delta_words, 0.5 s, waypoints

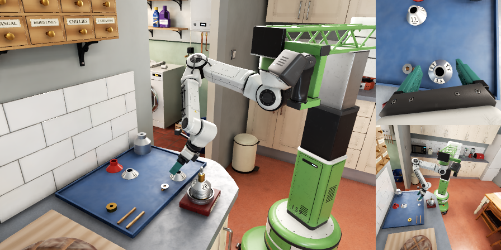R -41 625 991, -52 84 16, 30 0 96, 83. Base. Camera 689, 0 40 92, 100 -1 0

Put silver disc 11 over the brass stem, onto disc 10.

R right 1 down 40 near 1 tipaway 0 B500500500
